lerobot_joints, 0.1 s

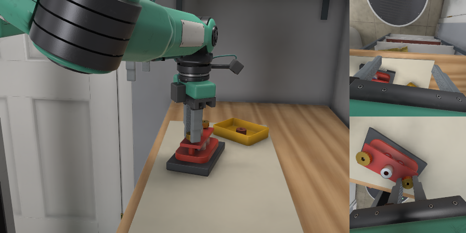R joints 69 21 -95 103 -112 83 49, 484 -14 88, 0 0 -100, 58 -81 0, 22. L joints 112 29 -136 144 73 -55 112, 313 150 181, 0 0 -100, 0 100 0, 110. Torso joints 728. Camera 620 -777 382, -21 93 -31, 97 23 1
{"right_j1.pos": 69.1, "right_j2.pos": 21.4, "right_j3.pos": -94.6, "right_j4.pos": 103.4, "right_j5.pos": -112.1, "right_j6.pos": 82.8, "right_j7.pos": 48.5, "right_grip.pos": 20, "left_j1.pos": 112.5, "left_j2.pos": 29.3, "left_j3.pos": -135.5, "left_j4.pos": 144.2, "left_j5.pos": 73.2, "left_j6.pos": -54.6, "left_j7.pos": 112.4, "left_grip.pos": 100, "t1.pos": 727.5}

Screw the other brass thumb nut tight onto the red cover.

{"right_j1.pos": 66.1, "right_j2.pos": 21.7, "right_j3.pos": -91.3, "right_j4.pos": 103.8, "right_j5.pos": -114.7, "right_j6.pos": 85.2, "right_j7.pos": 73.9, "right_grip.pos": 0, "left_j1.pos": 112.4, "left_j2.pos": 29.2, "left_j3.pos": -135.5, "left_j4.pos": 144.2, "left_j5.pos": 73.1, "left_j6.pos": -54.6, "left_j7.pos": 112.5, "left_grip.pos": 100, "t1.pos": 727.6}
